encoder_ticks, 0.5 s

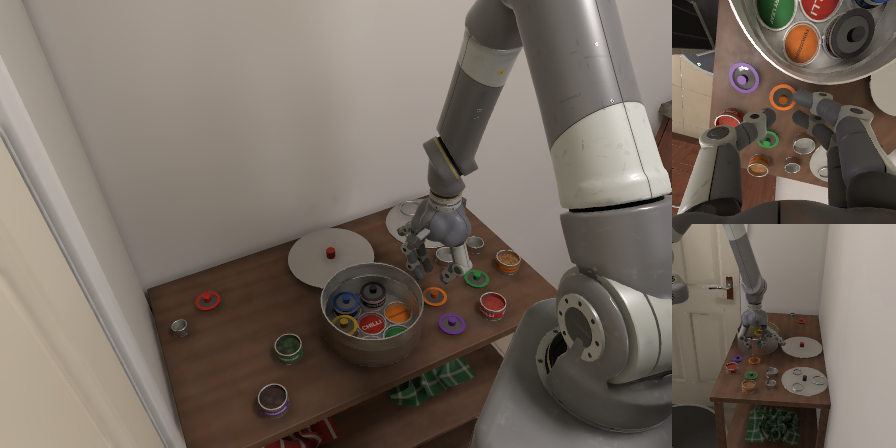R joints 44 37 0 123 -5 23 -35, 372 -302 93, 0 1 -100, 96 -27 -1, 22, tips 0 -23 175, 30 21 178, 0 22 178, -30 124 157. Torso joints 918. Base. Camera 125 445 870, 42 -64 -64, -85 -52 -4
2547,2474,2045,3447,1991,2311,1649,22,0,-23,175,30,21,178,0,22,178,-30,124,157,918,0,0,2048

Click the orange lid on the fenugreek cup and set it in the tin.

2550,2523,2047,3439,2004,2258,1662,22,0,-23,175,30,21,178,0,22,178,-30,124,158,918,0,0,2048
